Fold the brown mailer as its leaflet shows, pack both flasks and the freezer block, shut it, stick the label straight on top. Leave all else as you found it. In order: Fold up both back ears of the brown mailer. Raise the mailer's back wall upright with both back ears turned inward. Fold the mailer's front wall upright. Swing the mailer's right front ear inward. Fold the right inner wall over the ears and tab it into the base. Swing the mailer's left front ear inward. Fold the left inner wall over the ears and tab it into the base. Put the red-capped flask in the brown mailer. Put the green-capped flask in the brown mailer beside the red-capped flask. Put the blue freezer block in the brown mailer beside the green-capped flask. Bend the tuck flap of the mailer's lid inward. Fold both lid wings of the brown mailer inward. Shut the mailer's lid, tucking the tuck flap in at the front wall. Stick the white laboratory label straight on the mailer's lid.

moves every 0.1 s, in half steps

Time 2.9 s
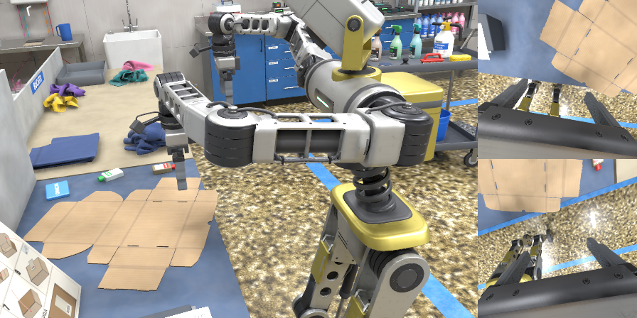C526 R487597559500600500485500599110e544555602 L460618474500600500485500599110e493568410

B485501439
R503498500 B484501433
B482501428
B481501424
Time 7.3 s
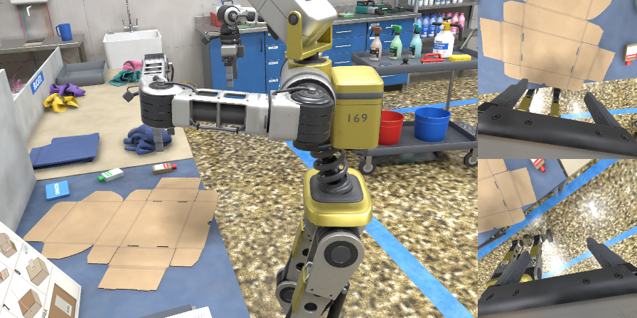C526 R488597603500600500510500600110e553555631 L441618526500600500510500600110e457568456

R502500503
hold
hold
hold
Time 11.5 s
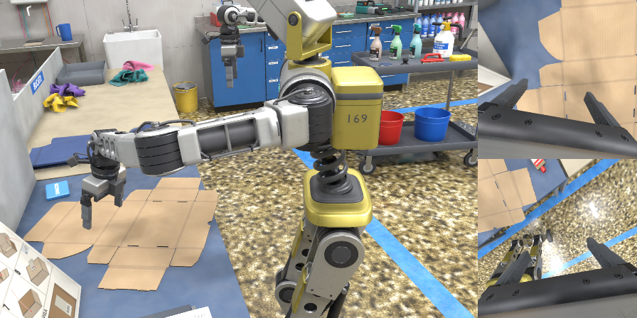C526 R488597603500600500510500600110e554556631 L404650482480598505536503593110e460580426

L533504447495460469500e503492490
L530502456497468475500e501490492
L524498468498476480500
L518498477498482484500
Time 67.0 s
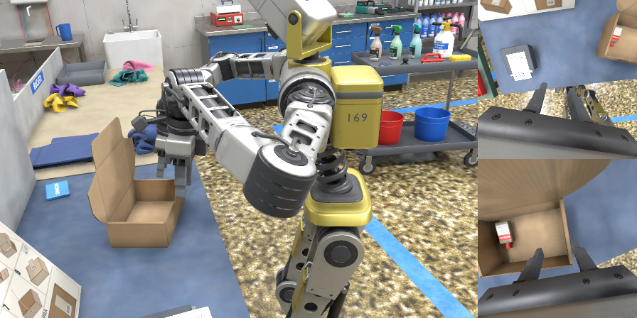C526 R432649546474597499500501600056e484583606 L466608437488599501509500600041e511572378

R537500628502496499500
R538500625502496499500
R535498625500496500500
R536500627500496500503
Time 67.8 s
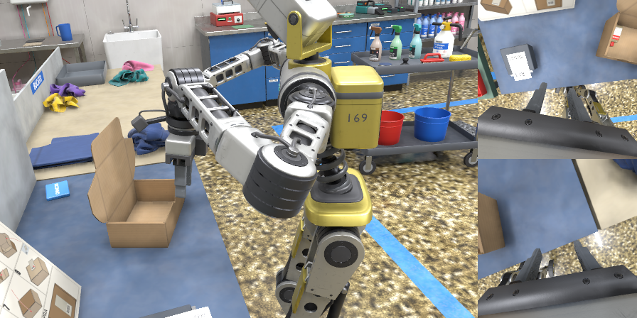C526 R447648601474597498493501600063e525579633 L466608437488599501509500600041e510573378

R536498627502496499500
R534498620502494499503
R529498602
R523500577500496500500
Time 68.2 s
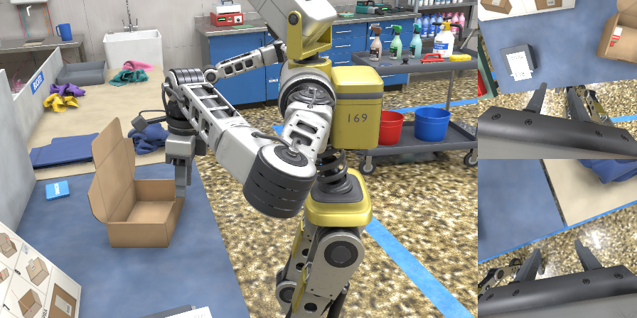C526 R454648627475597497490500600066e538578634 L466608437488599501509500600041e510573378

R513500542
R503500515
hold
hold
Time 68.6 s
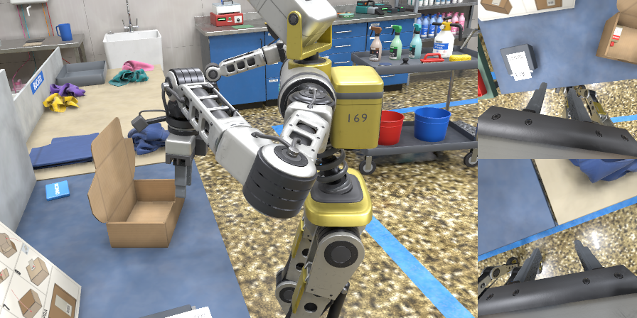C526 R456648633475597497489501599066e540578634 L466608437488599501509500600041e510573378

hold
hold
hold
R499500498
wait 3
B499500497
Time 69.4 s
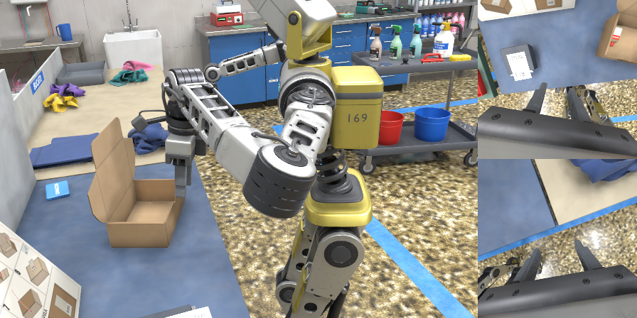C526 R456648632475597497489500599066e539578634 L466608437488599501509500600041e510573378

B496500489
B493500476
R504500502 B489500463
R504500502 L500500503 B485501452
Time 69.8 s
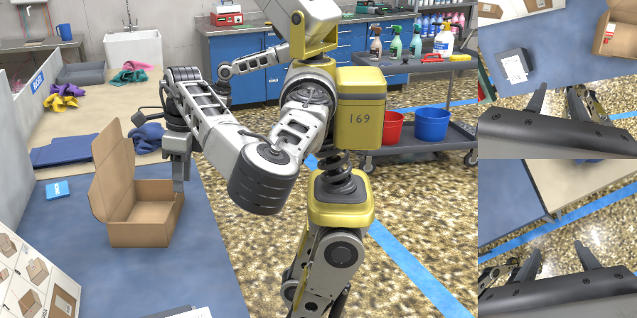C526 R471648639475597499498500600066e551578634 L464608444488599502518500598041e505573380

L500500503500502500500 B481501443
B479501435
R503500500500502500500 B478501429
B477502426
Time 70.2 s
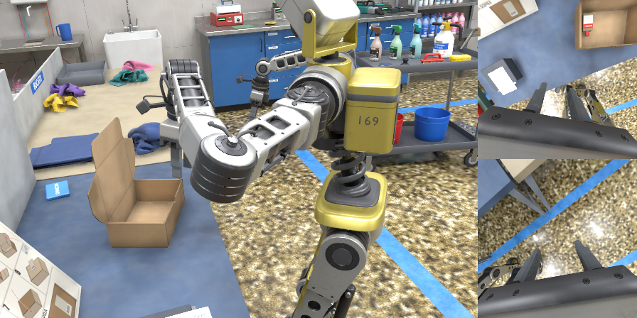C526 R509648651475597504519500598066e585577630 L463608460489599505538500592041e490573389

B476502424
B476502425
B478502427
B479501433
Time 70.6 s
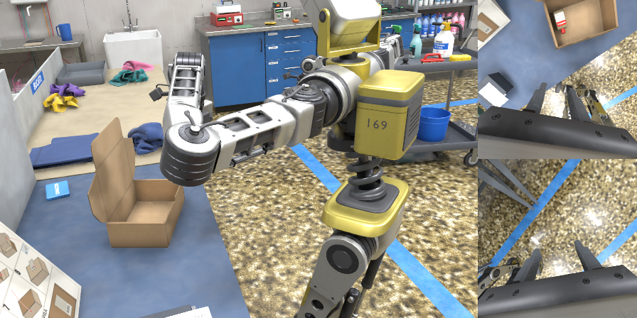C526 R553648653477597510540500592066e623577616 L465608478490599507558500582041e476573403

B481501440
B484501449
R497498500 B488501459
B491500470
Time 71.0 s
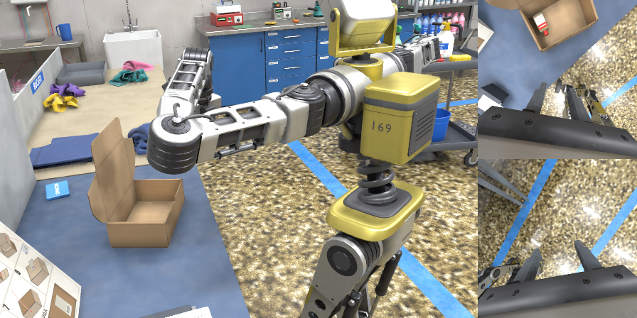C526 R581648650478597513553500585066e647577601 L469608489491599508569500572041e468573415

L499500498 B495500483
R498500501500498500500 B500500494
B510500496
R496502501 B522500492
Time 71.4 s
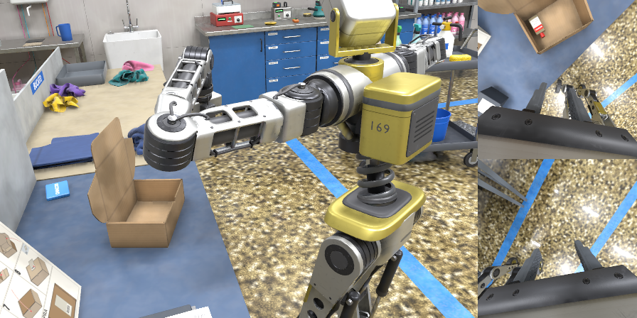C526 R583648651478597514554500584066e650578599 L468607493491599509571500571041e466573418

B535499486
B546499482
B554499479
R501500502 B560499476
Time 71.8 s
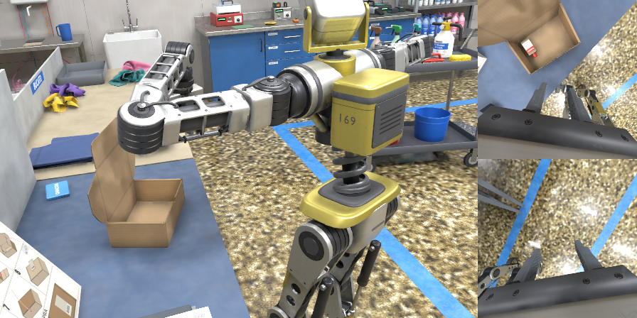C526 R578648665479597515559500581066e642578609 L454608514492599509575500566041e449573437

B563499474
B563498474
B560498476
B555499478
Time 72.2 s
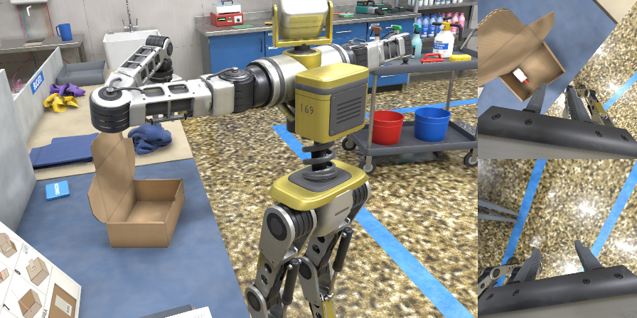C526 R573648685480597516565500576066e633578623 L437608543493599510580500561041e427573467

B547499481
R499500498 B537499485
B526500490
B513500495
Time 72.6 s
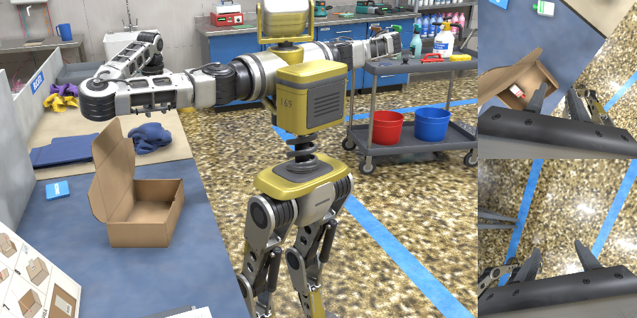C526 R570648695481597517568501573066e627578633 L429608560493599510582500557041e414573487

B503500500
B499500507
B500500515
B501500522
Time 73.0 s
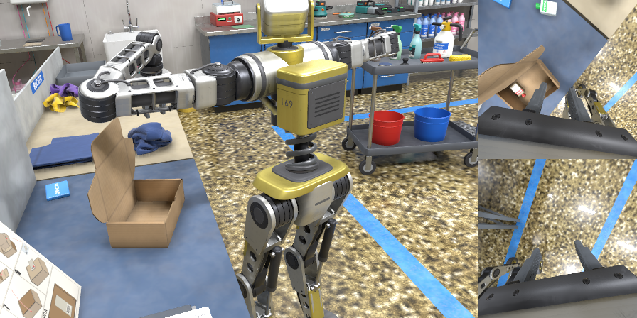C526 R566648696481597516566500575066e625578635 L429608556493599510580500560041e414573485

L497500500500498500500 B502500529
R498500501 B502500536
B502500542
R497500500 B502500548
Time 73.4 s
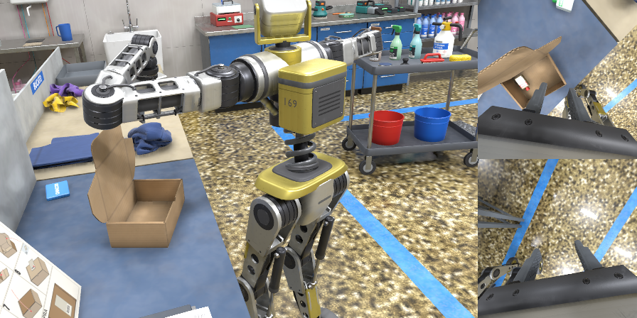C526 R547648700479597514557500582066e614578645 L427608545492599509572500569041e421573473

B502500554
B502500560
B502501565
B503501569
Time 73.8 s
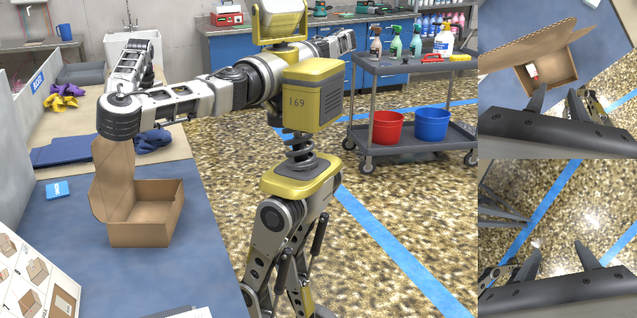C526 R516648700477597510541500591066e593578658 L427608525490599507558500581041e434573455

L500502497 B503500573
R498500501 B503500576
B503500579
B503500581
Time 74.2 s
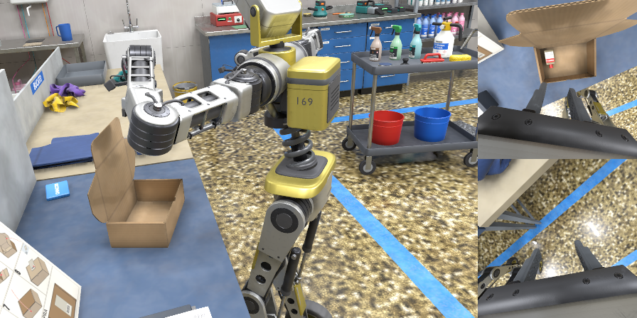C526 R479648692475597504518500598066e564578670 L433608502489599505538500593041e455573435

B503500582
B503500583
B503500584
B503501584
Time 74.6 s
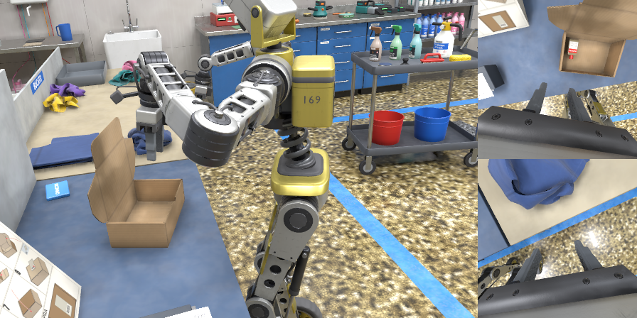C526 R441648675475597498493500600066e529578674 L445608479488599502513500599041e484573420

B503501582
B503500581
B503500579
R500500500 B503500576
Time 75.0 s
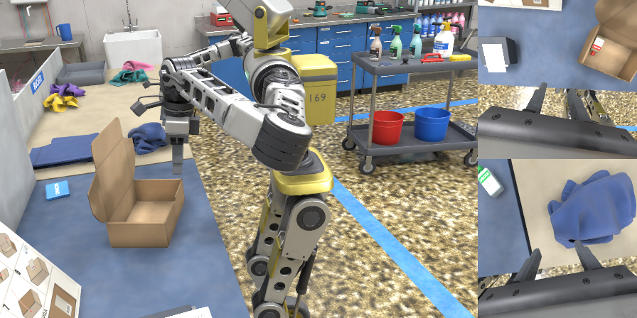C526 R411648649476597492469501595066e496578670 L462608460488599499489500599041e514573412

B503500572
B502500568
R501500502 B502500563
B502500558
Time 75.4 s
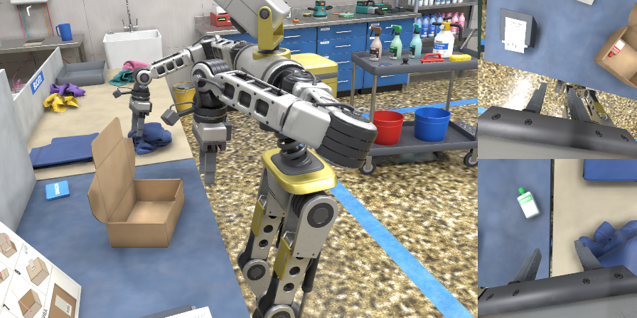C526 R391648623478597487450500587066e469578660 L479608448488599496469500595041e540573412

L498500501 B502500553
B502500547
B502500541
R501500502 B501500534
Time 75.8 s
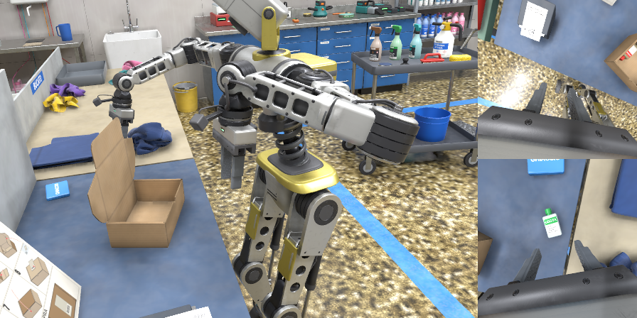C526 R380648603480597484439500579066e452578650 L491608442489599495456500590041e558573415

B501500527
B501500520
B501500513
R500500503 L498500501 B500500506
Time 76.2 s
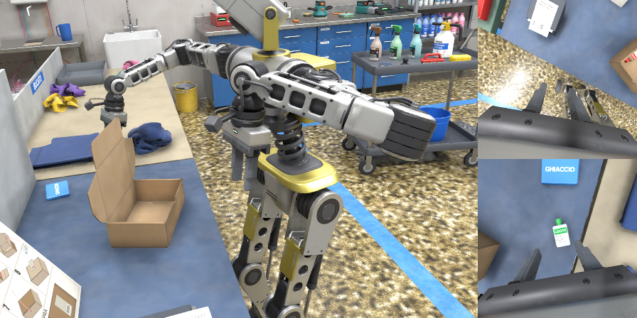C526 R377648595481597483435500576066e445578645 L496608440489599494451500587041e566573417

L498498501
R501500502
hold
hold
hold
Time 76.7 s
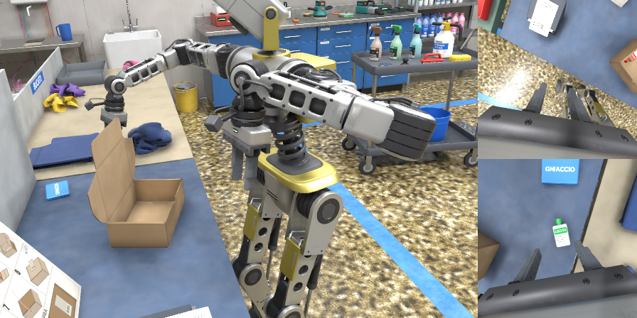C526 R377648596481597483435500576066e445578645 L496608441489599494451500587041e566573417

R495538503
R489578505500502500500
R485598503
R483596497
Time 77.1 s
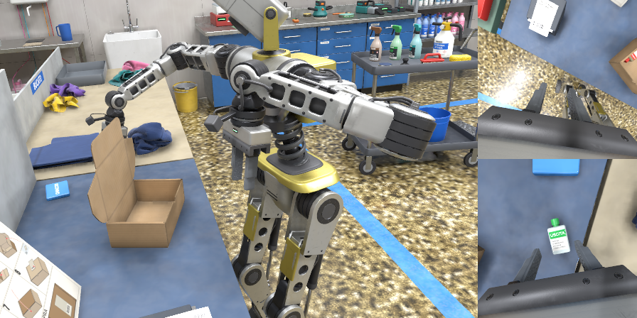C526 R374664596481597483435501576066e441580642 L496608441489599494451500587041e566573417

R488578494500500503500
R490556493
R492534496
R497522495500500500475
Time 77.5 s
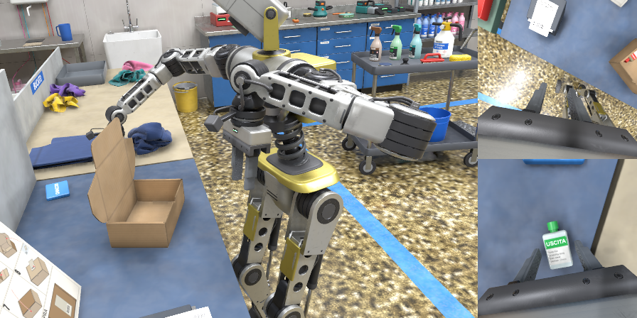C526 R372675595480597483435500576066e436585637 L496608441489599494451500587041e566573417

R499510498
hold
hold
R500496500
R500474500
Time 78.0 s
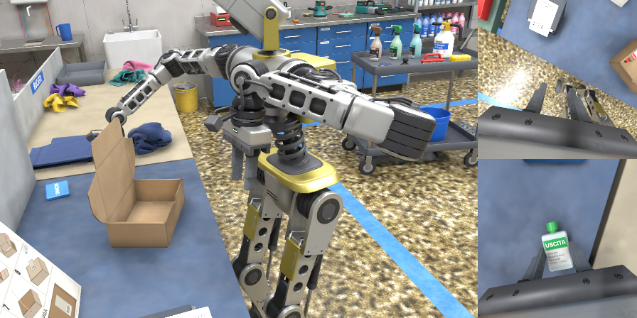C526 R372676595480597483435500576045e435585636 L496608441489599494451500587041e566573417

R499442498
R497408500500500497500
R502390499502502496500
R535398494501508494500
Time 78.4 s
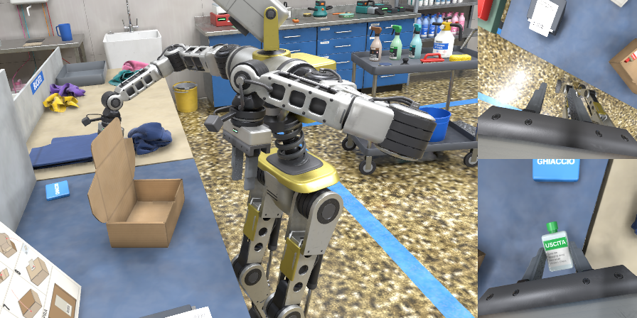C526 R372658595481597484436500577045e439580641 L496608441489599494451500587041e566573417

R573422489501514492500
R604456487502518489500
R622482485502520489500
R630498483502522489500
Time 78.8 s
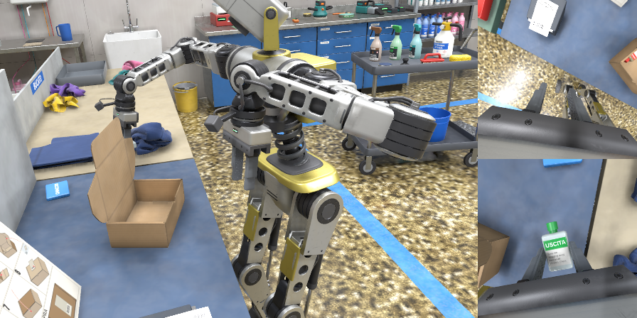C526 R393647592486598487446503584045e450577649 L496608441489599494451500587041e566573417

R634502481504524488500
R631504473505526487500e533500516 Le499500498
R619506460505526487500
R580502423504524492500
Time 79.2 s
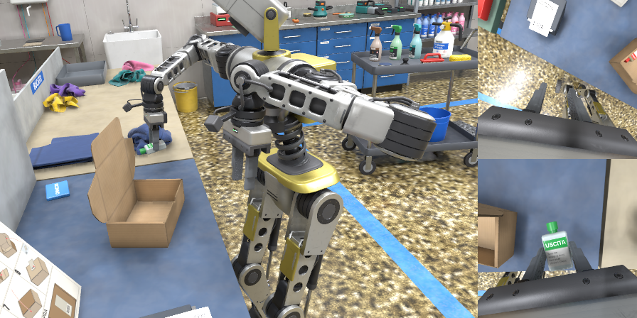C526 R420648587492599493463504593045e457576652 L496608441489599494451500587041e566573417

R542498389504522495500
R518492374503522500500
R514488372502522506500e378514390
R514488372499522513500e391512374
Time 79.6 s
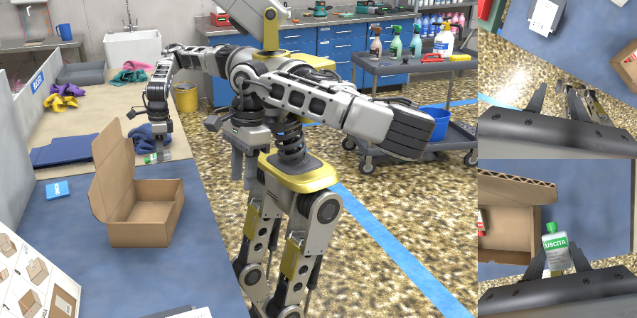C526 R427646561490599497479501598045e433580634 L496607441489599494451500587041e566573417

R516490374499522516500e408518360
R516500371499522516500e424524345
R513508370499522516500e444522339
R511514374499522513500e468524344
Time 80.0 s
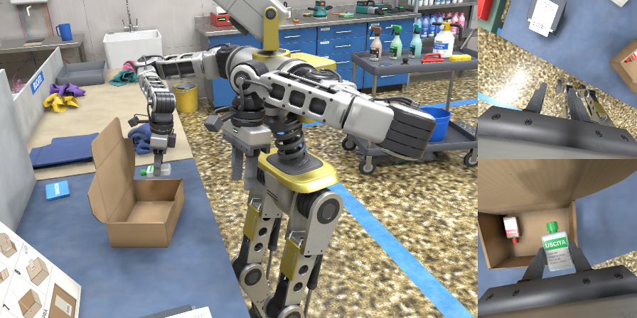C526 R430646534478598500495499600045e416584601 L496608441489599494451500587041e566573417

R509518381499520508500e487524362
R503528407498512504500e501524398
R500534441497504502500e506518439
R500524473498502501500e505514472
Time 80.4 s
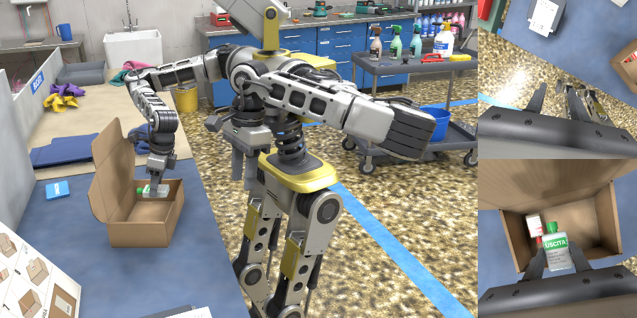C526 R431652514474597502505500600045e416589578 L496608440489599494451500587041e566572417

Re501506492
R500500500
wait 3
R498500501
hold
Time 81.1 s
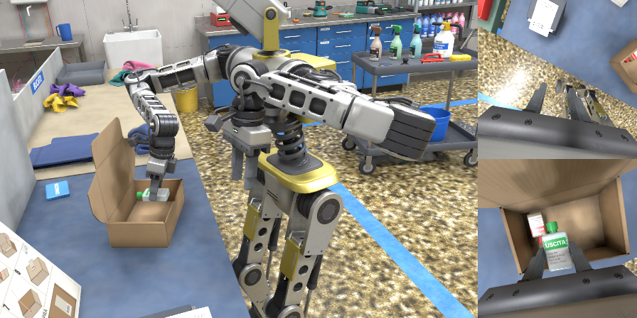C526 R431653513474597502506500600045e416590577 L496608441489599494451500587041e566573417

R500500503
hold
hold
hold
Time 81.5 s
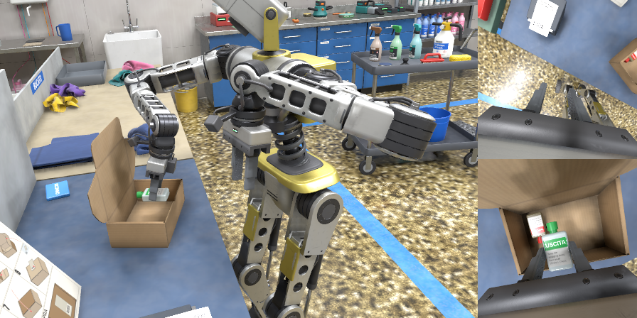C526 R431653513474597502506500600045e416590577 L496608441489599494451500587041e566573417

R500534500
R500568500
R500580500
R499574498
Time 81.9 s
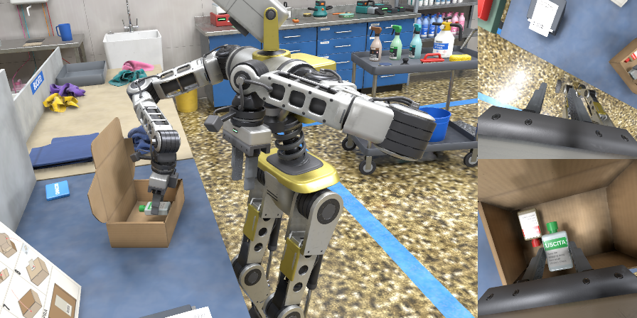C526 R430666513474597502506500600045e417596577 L496608441489599494451500587041e566573417

R502558499e508524494
R502542499
R500526500
R500518500500500500510
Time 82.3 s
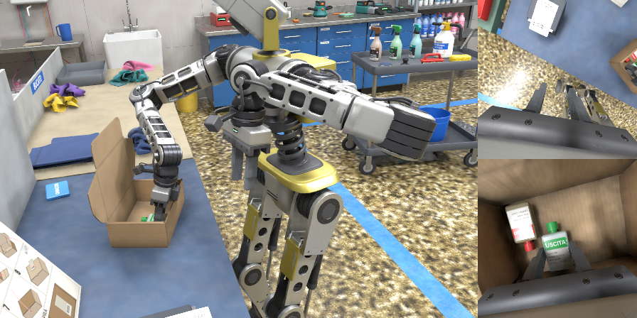C526 R431675513474597502506500600045e419601576 L496608441489599494451500587041e566573417

R500508500500500500507
R500502500
hold
R500494500
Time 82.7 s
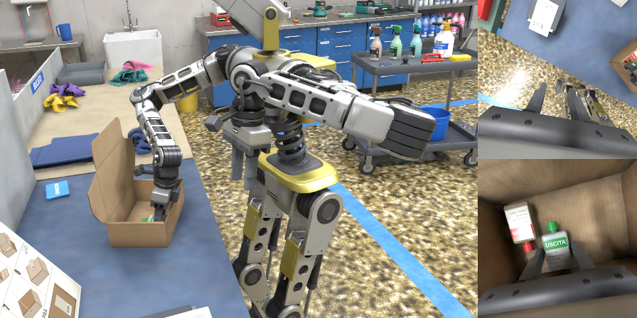C526 R431675513474597502506500600052e419601576 L496608441489599494451500587041e566573417

R500462500
R498424501
R496394505e482442513
R496384518500504500506e482434523
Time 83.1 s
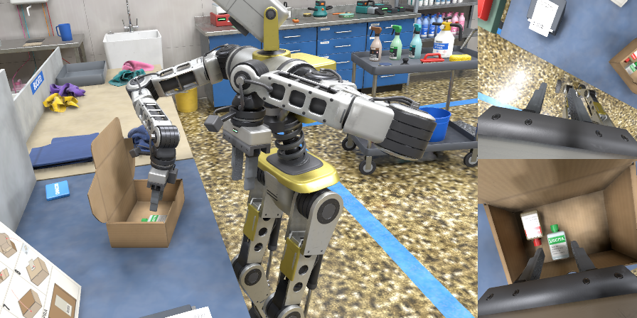C526 R430658514474597501506500600052e417594578 L496608441489599494451500587041e566573417

R488416560503522500500
R482460606503540500505
R485488634506548501500
R492502641507548503505
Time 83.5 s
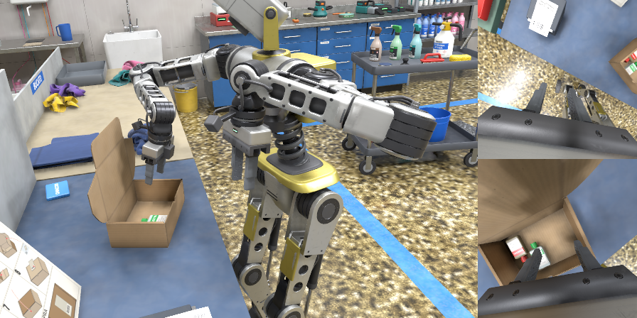C526 R427649537475596511534498594069e416588595 L496608441489599494451500587041e566572417

R501510639508550501500e526492609
R505512639510550503505
R503514638508548504500
R497516637505544504506
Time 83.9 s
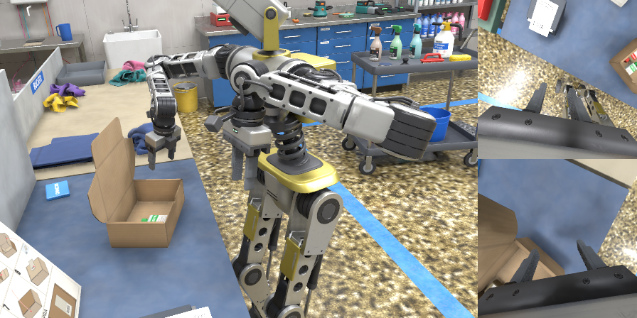C526 R427652567479595524565495576080e424586620 L496608440489599494451500587041e566572417

R483514632503542505500
R466512628503540505505
R445506620501536504500
R430500611498534504505
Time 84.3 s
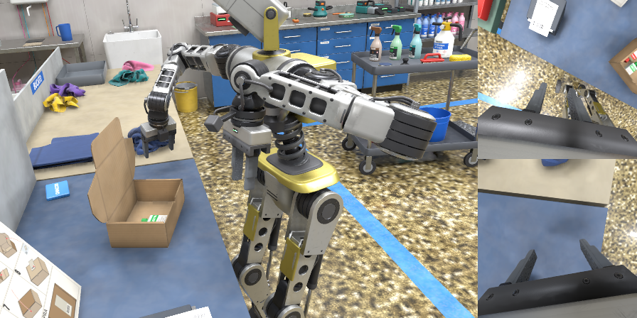C526 R418654594484594530584497554090e441581642 L496608441489599494451500587041e566572417

R418494602497532502500
R411490595497530502504
R406486592497528502500
R405486590496530501505
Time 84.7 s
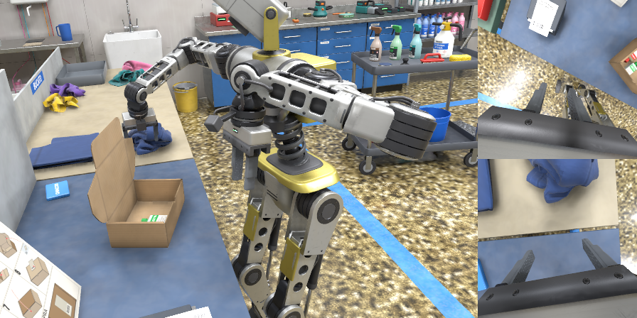C526 R398651614490595530594499533099e450577648 L496608441489599494451500587041e566572417

R407486593497530500500
R410488594497530500505
R414490596498532501500
R422494597498532501503
